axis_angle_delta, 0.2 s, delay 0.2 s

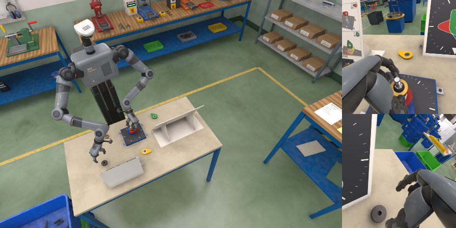R 562 -315 117, -1 1 -100, 30 -96 -1, 43, tips 17 6 123, 27 86 125, 6 44 75, -13 40 67. L 458 2 89, 13 -44 -89, -91 -40 6, 19, tips 17 -22 108, 26 -70 109, 6 -45 67, -13 -42 59. Base. Camera 1440 -242 1415, -53 35 -77, 59 81 -4

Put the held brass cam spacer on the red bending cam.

right position: 0.0 0.0 0.0; gripper: 4.3; thumb: 0.0 0.0 0.0; index: 0.1 0.0 0.0; middle: 0.0 0.0 -0.1; ring: 0.0 0.0 0.0
left position: 0.0 0.0 -2.7; gripper: 1.5; thumb: 0.1 -0.2 -0.1; index: -0.1 0.5 -0.1; middle: 0.0 0.0 0.0; ring: 0.0 0.0 -0.1
